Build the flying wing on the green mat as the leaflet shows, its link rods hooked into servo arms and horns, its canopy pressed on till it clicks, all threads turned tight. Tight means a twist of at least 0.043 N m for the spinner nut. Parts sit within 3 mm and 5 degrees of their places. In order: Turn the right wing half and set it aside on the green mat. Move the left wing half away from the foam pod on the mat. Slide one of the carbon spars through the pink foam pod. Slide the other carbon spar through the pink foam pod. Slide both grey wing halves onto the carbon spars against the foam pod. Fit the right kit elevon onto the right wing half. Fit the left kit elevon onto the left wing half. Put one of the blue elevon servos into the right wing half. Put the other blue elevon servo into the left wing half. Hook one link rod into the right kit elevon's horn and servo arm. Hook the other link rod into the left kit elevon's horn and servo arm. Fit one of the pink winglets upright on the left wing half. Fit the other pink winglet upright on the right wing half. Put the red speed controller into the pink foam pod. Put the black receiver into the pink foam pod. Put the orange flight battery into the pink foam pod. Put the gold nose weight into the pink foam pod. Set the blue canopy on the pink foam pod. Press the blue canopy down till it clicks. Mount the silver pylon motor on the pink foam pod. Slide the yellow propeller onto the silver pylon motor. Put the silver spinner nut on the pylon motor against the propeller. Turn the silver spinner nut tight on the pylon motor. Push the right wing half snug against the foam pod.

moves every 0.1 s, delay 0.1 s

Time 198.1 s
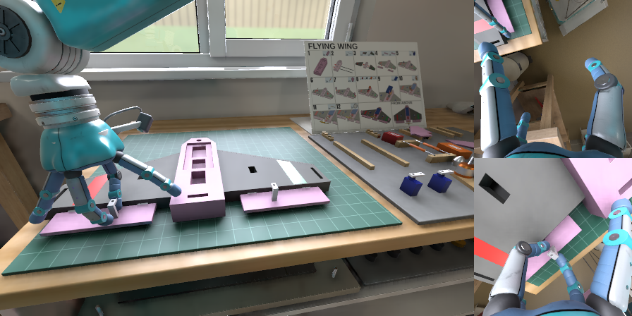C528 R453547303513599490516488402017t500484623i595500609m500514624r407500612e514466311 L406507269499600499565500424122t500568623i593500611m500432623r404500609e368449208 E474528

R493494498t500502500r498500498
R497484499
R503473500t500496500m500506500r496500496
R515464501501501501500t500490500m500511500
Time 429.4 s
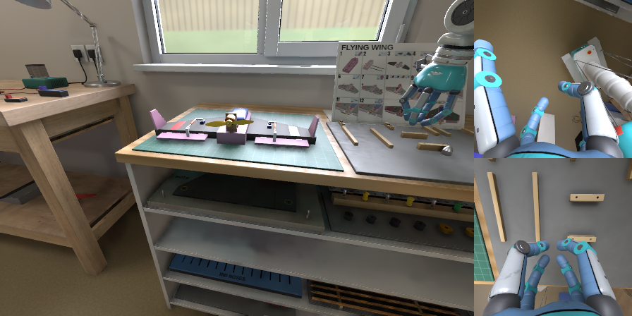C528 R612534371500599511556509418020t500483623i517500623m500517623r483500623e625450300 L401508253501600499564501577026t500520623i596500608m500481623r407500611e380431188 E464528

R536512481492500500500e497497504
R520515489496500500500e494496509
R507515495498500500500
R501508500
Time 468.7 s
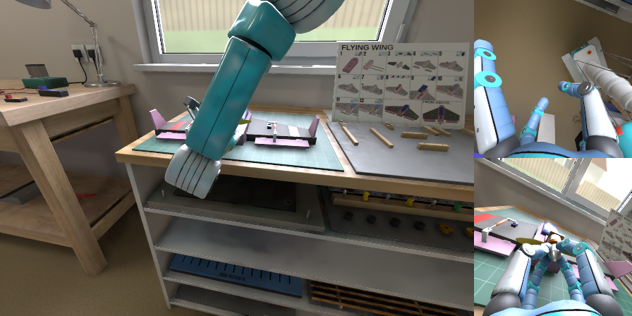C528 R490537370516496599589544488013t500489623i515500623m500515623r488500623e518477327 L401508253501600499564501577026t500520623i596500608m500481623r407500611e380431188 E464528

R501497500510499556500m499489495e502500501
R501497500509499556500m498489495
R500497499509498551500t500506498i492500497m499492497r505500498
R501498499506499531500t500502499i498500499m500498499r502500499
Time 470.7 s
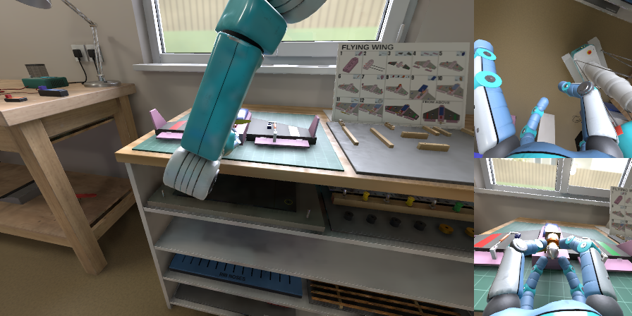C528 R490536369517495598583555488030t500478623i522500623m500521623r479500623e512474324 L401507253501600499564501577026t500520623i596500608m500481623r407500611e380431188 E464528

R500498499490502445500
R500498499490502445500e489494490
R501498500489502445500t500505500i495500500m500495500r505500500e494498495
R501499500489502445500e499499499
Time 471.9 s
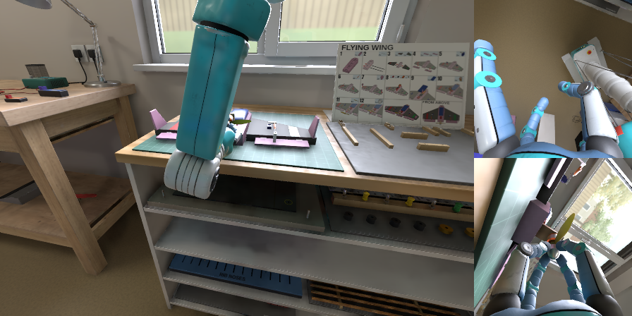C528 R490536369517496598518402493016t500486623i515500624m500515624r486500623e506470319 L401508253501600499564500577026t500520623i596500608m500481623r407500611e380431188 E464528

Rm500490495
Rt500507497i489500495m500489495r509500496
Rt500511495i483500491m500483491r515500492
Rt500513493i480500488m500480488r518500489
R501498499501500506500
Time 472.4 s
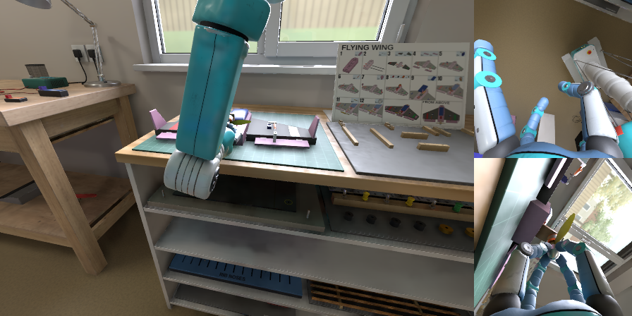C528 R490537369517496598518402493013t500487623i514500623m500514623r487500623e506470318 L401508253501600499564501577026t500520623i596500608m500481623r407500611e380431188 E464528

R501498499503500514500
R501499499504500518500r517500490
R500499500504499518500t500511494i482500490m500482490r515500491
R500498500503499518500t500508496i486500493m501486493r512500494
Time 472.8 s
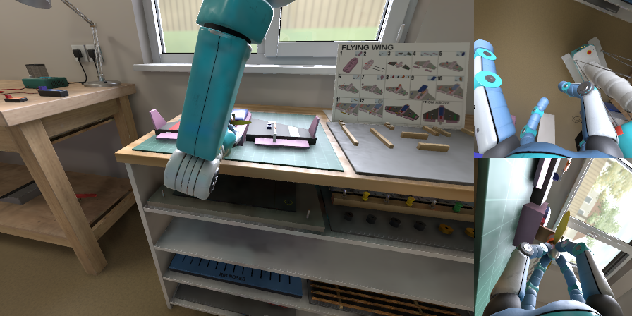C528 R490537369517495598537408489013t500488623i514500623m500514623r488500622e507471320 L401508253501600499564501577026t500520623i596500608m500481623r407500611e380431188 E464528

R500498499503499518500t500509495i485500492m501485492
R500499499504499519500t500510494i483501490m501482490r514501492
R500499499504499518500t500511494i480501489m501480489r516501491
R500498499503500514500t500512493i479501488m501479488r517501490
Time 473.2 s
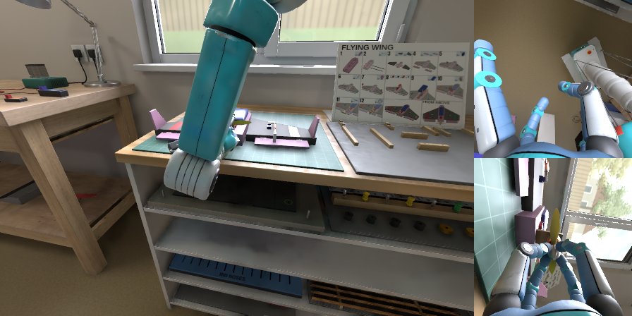C528 R490537369517495598561422486013t500488622i514500623m500514623r488500622e509472321 L401508253501600499564501577026t500520623i596500608m500481623r407500611e380431188 E464528

R501498499501500509500i480501488m501479488r517501490
R501498499501500507500i480501488m501479488r517501490
R501499500501500506500
R500499500501500506500
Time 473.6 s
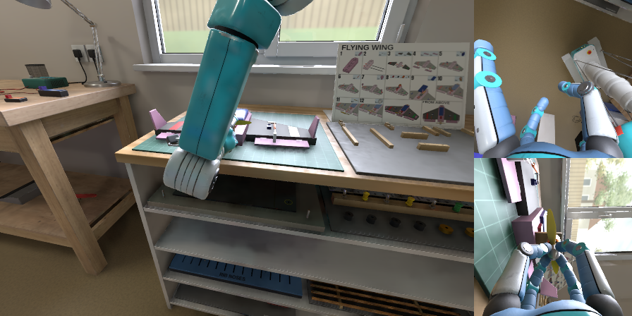C528 R490536369517496598571431485013t500488622i514500623m500514623r488500622e511473323 L401508253501600499564501577026t500520623i596500608m500481623r407500611e380431188 E464528

R500499499501500506500
R501499499501500506500t500511494i480501489m501479488r516501491
R501499499501500507500i480501489m501479488r516501491
R501498499502500507500i480501489m501479488r516501491
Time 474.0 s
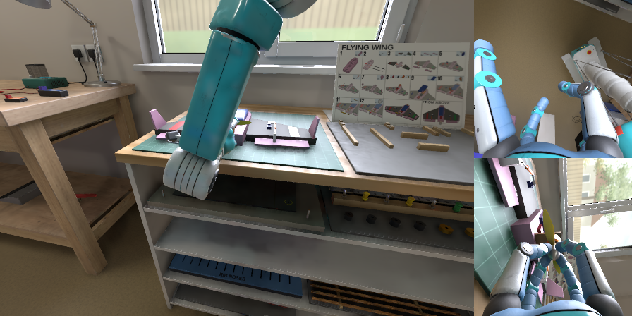C528 R490537369517496598577438484013t500488622i514500623m500514623r488500622e511473323 L401508253501600499564501577026t500520623i596500608m500481623r407500611e380431188 E464528

R501498500502499506500i480501489m501479488r517501491
R500499500501499506500i481501488m501480488r517501490
R500499500501500507500i481501489m501480488r517501490
R500499500502500510500i481501489m501480488r517501490
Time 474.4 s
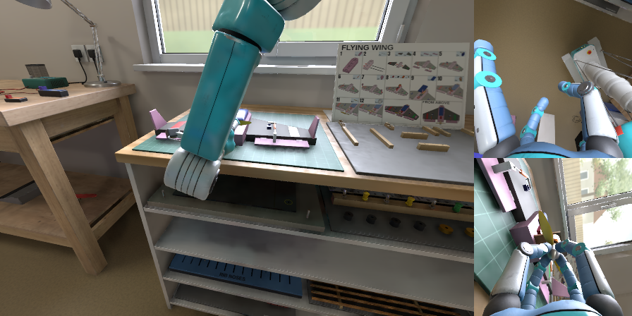C528 R490537369517496598583446484012t500488622i513500622m500514623r488500622e512474324 L401508253501600499564501577026t500520623i596500608m500481623r407500611e380431188 E464528

R500499499500500499500i481501489m501480488r517502490
Ri481502489m501480488r517502490
Ri481502489m501480488r517502490
Ri481502489m501480488r517502490
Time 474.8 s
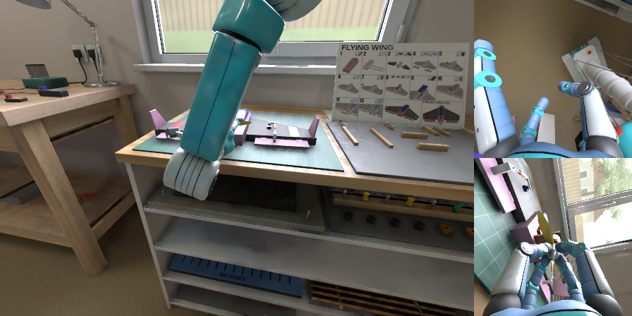C528 R490537369517495598583446483012t500488622i513500622m500513623r488500622e512474324 L401508253501600499564501577026t500520623i596500608m500481623r407500611e380431188 E464528

Ri481502489m501480488r517502490
R501498500500500501500i481502489m502480488r517502490
R501498500501500505500i481502489m502480488r517502490
R501499499502500508500i481502489m502480488r517502490
R501499499501500506500i481502489m502480488r517502490
Ri481502489m502480488r517502490
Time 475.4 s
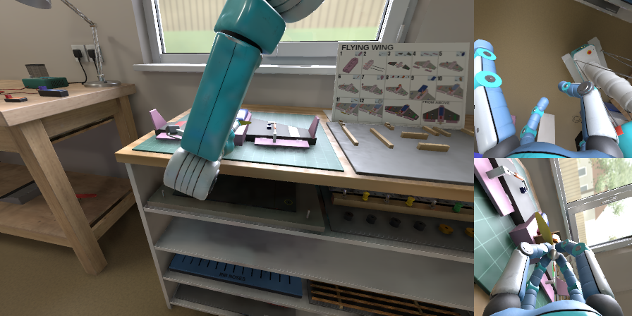C528 R490537369517495598586452483012t500488622i513500622m500513623r488500622e513474324 L401508253501600499564501577026t500520623i596500608m500481623r407500611e380431188 E464528

Ri481502489m502480488r517502490
R500499500i481502489m502480488r517502490
Rt500510494i483502490m501482490r515502491
Rt500505497i492501496m501492496r507501496
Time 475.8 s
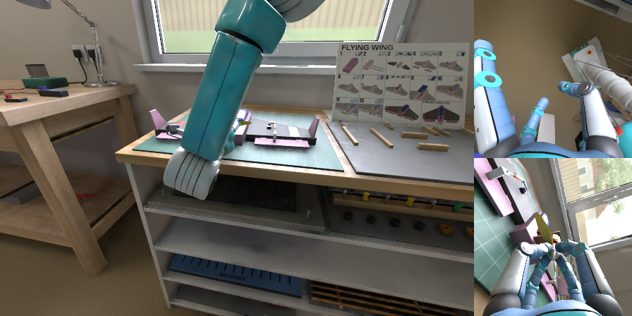C528 R490537369517496598587453483012t500488622i513500622m500513623r488500622e513474324 L401508253501600499564501577026t500520623i596500608m500481623r407500611e380431188 E464528

Rt500499500i501500500m500501500r499500500
Rt500498500i502500500m500502500r498500500
Rt500497500i503500500m500503500r497500500
Rt500496500i503500500m500503500r496500500
Rt500495500i505500500m500504500r495500500
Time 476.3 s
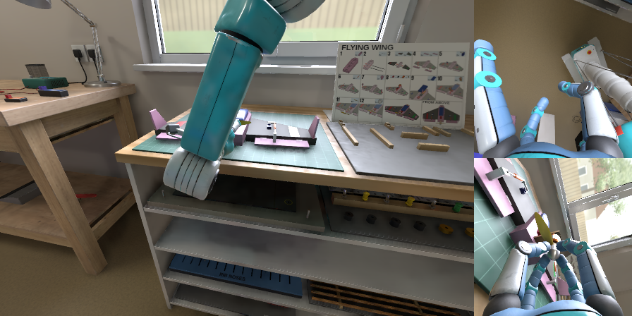C528 R490537369517496598587453483018t500485622i516500623m500516623r485500622e513474324 L401508253501600499564501577026t500520623i596500608m500481623r407500611e380431188 E464528

Ri504500500m500504500
Rr497500500
Rt500498500
Rt500497500i502500500m500503500r497500500
R500498498499500495500t500489500i510500500m500511500r489500500
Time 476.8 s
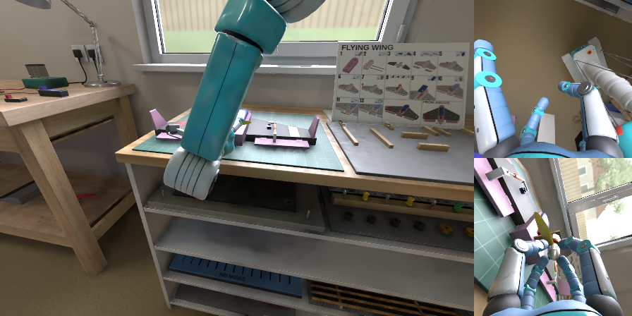C528 R490537369517496598587454483027t500480622i520500623m500520623r480500622e513474324 L401508253501600499564501577026t500520623i596500608m500481623r407500611e380431188 E464528

R500498497498500488500t500489501i511500501r488500501
R500499497497500483500i509500500
R500499497497501482500m500504500
R500498498498501487500t500499500i502500500
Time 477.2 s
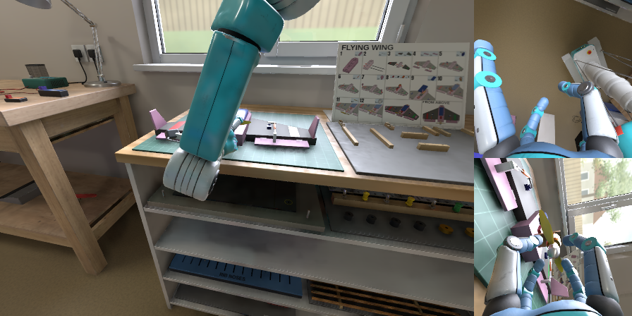C528 R490537368517496599579440484047t500469623i530500623m500530623r470500623e511473323 L401508253501600499564501577026t500520623i596500608m500481623r407500611e380431188 E464528

hold
hold
R501499503499500500500
R501499507499500499500
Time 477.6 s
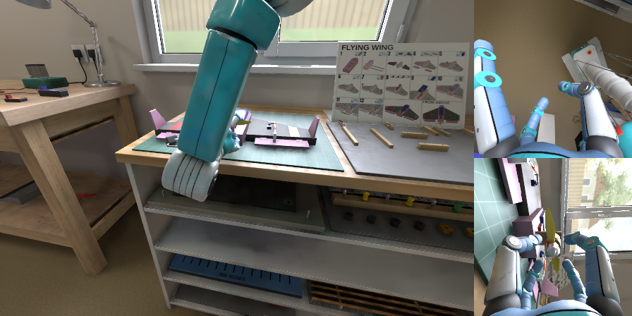C528 R490537368517495598571431485049t500468623i532500623m500531623r468500623e510473322 L401508253501600499564501577026t500520623i596500608m500481623r407500611e380431188 E464528

R501498508
R502498507
R501498504501500505500
R501499501501500510500
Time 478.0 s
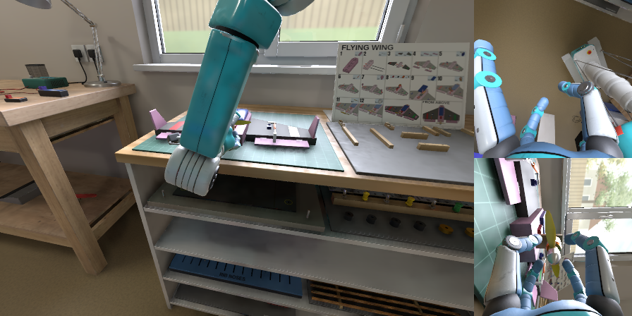C528 R490536371517496598570430485049t500468623i532500623m500531623r468500623e511472323 L401508253501600499564501577026t500520623i596500608m500481623r407500611e380431188 E464528

R501499499502499511500
R501498499502499510500
R500498499502500509500
R500498499502500509500
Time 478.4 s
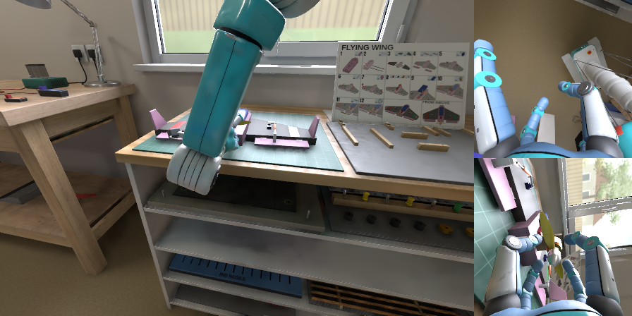C528 R490537371517497599580442485049t500468623i532500623m500531623r468500623e513473324 L401508253501600499564501577026t500520623i596500608m500481623r407500611e380431188 E464528

R500499499502500508500
R501499499501500507500
R501499499501500506500
R500498500501500504500
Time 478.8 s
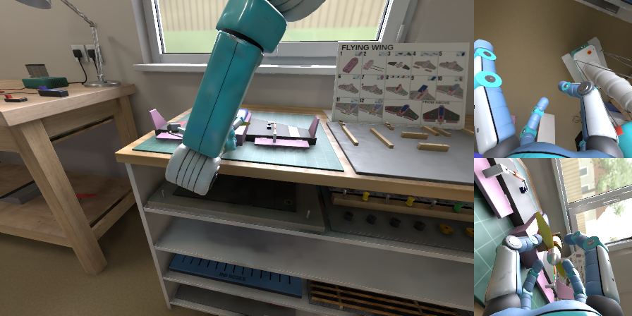C528 R490537371517496598586452483049t500468623i532500623m500531623r468500623e513474325 L401508253501600499564501577026t500520623i596500608m500481623r407500611e380431188 E464528

R500498500500500499500
R501499499499500493500
R500499496498500489500
R499499493497500488500
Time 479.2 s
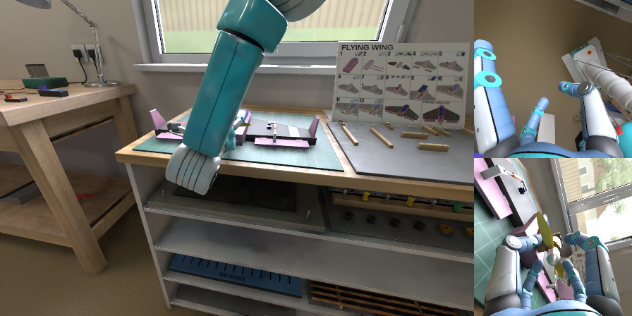C528 R490537371517496598586451483049t500468623i532500623m500531623r468500623e513474325 L401508253501600499564501577026t500520623i596500608m500481623r407500611e380431188 E464528

R497498484498500491500
R496498477
R496495478501501506500
R498493485501501514500
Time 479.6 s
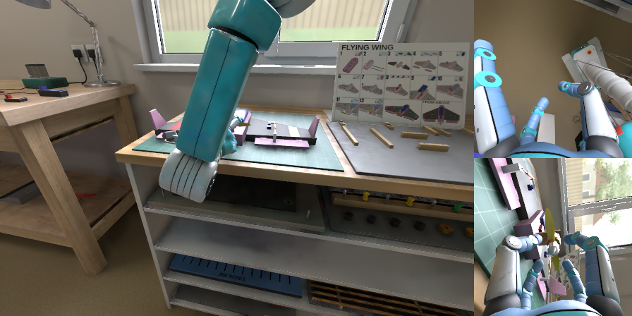C528 R489537365517497599579440485049t500468623i532500623m500531623r468500623e511473322 L401508253501600499564501577026t500520623i596500608m500481623r407500611e380431188 E464528

R499492491501501518500
R499491494502501518500
R500491496502502518500
R500491497502502518500
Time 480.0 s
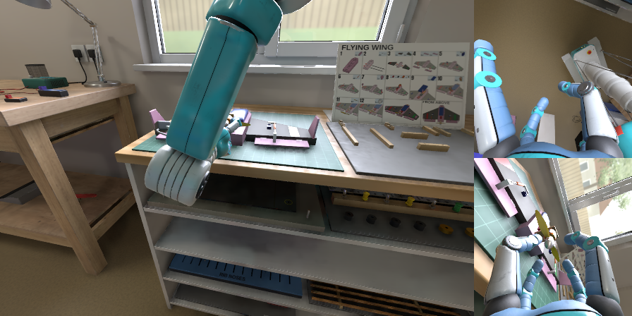C528 R488534360518499598590461483049t500468623i532500623m500531623r468500623e512472323 L401508253501600499564501577026t500520623i596500608m500481623r407500611e380431188 E464528

R500492497501501518500e504493503
R500492497501501518500e500489500
R500491497502501518500e500490500
R500491497502501518500e500491500
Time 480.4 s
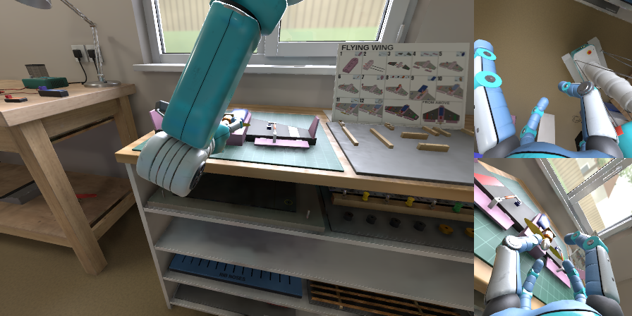C528 R488531359520503598597487481049t500468623i532500623m500531623r468500623e513469325 L401508253501600499564501577026t500520623i596500608m500481623r407500611e380431188 E464528

R500492498502501517500e499490499
R500491498502501517500e502491501
R500491497501501518500e505492503
R500491497501501518500e502492501
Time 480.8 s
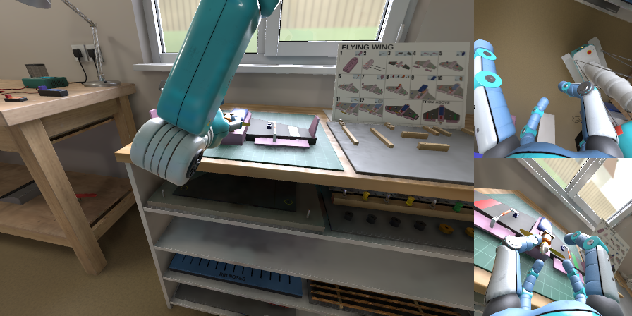C528 R488528359520506598597513480049t500468623i532500623m500531623r468500623e513464325 L401507253501600499564501577026t500520623i596500608m500481623r407500611e380431188 E464528

R500492497502501518500e500490500
R500492497502502518500e503492501
R500491497501502518500e502490500
R501491497501501518500e501488499
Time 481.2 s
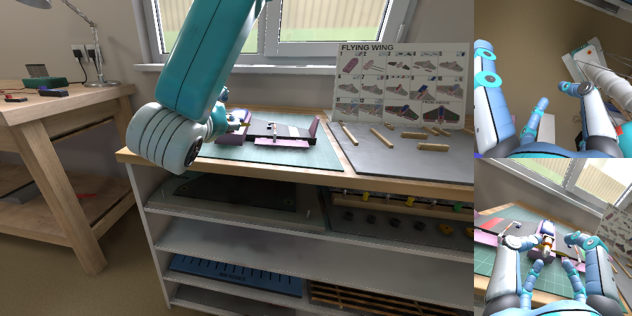C528 R488525358519510598589540479049t500468623i532500623m500531623r468500623e515460325 L401508253501600499564500577026t500520623i596500608m500481623r407500611e380431188 E464528

R500491497502501517500e502491500
R500492497502501517500
R500493497501501515500
R500493498501501512500e503494501
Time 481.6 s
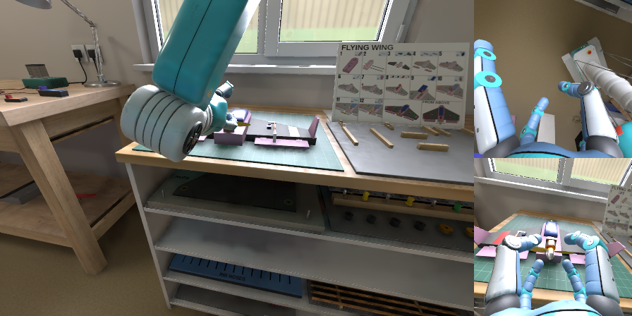C528 R488522356517513598575562478049t500468623i532500623m500531623r468500623e516456326 L401508253501600499564501577026t500520623i596500608m500481623r407500611e380431188 E464528

R500496499501501507500e498496498
R501498499
hold
hold
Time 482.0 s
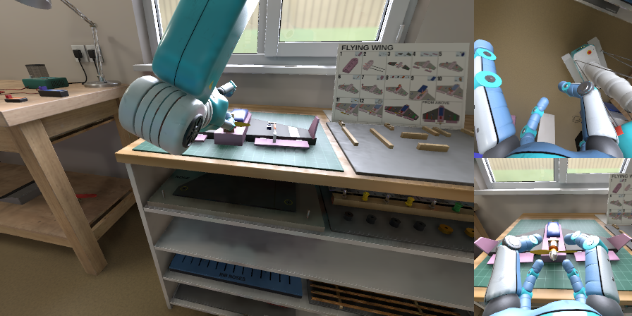C528 R488521356517514598567571478049t500468623i532500623m500531623r468500623e516455326 L401508253501600499564500577026t500520623i596500608m500481623r407500611e380431188 E464528

R503495494497500501500t500496500i504500500m500504500r496500500
R507491493494501502500t500488500i512500500m500513500r488500500
R519487510488503505500t500480500i520500500m500520500r480500500
R532485529481505508500t500475500i525500500m500526500r475500500
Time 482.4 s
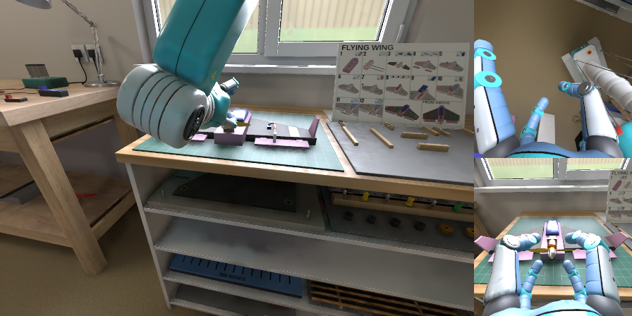C528 R489519355517519597566571475058t500464623i535500623m500535623r464500623e519452327 L401508253501600499564501577026t500520623i596500608m500481623r407500611e380431188 E464528

R543484537477507509500t500474500i528500500m500528500r472500500
R547485536475508510500t500479499i523500499m500523499r477500499
R548489533474508510500t500487499m500514499e580480503
R551495531474509510500e573489497
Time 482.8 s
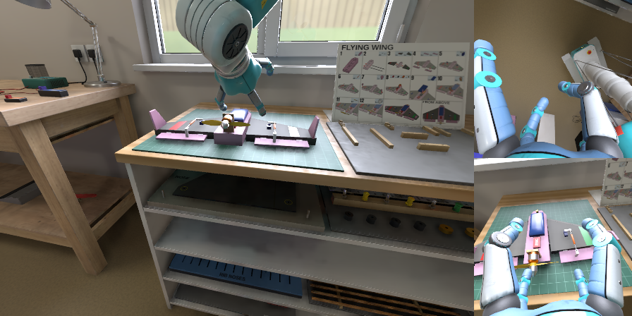C528 R505514369522551583554565446120t500433624i567500624m500567624r433500624e548440334 L401508253501600499564501577026t500520623i596500608m500481623r407500611e380431188 E464528

R554501530474510509500e565497493
R555504528474510509500
R557506526475509508500
R558508524477509506500
